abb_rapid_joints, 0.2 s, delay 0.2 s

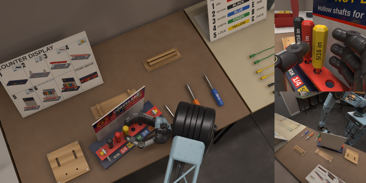R joints -5 63 -8 106 -105 -100 98, 569 246 946, -30 95 0, 95 30 1, 39, tips 0 -32 176, 30 30 179, 0 30 178, -30 30 178. Torso joints 558. Base. Camera 207 113 2275, 38 11 -92, 30 -95 1
MoveAbsJ [-4.7,63.1,-7.7,106.4,-105.1,-99.8,97.7], vmax, fine, tool0;
g_MoveTo 38.7;
Set_thumb [0.0,-32.2,176.4];
Set_index [30.3,29.7,178.6];
Set_middle [0.0,29.8,178.4];
Set_ring [-30.3,30.2,178.2];
Set_torso [558.2];
Set_base [0.0,0.0,0.0];

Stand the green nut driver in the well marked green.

MoveAbsJ [-3.2,60.3,-11.0,106.5,-107.8,-96.9,90.3], vmax, fine, tool0;
g_MoveTo 39.4;
Set_thumb [0.0,-32.4,176.3];
Set_index [30.3,29.8,178.5];
Set_middle [0.0,29.9,178.3];
Set_ring [-30.3,30.3,178.1];
Set_base [0.1,0.0,0.0];
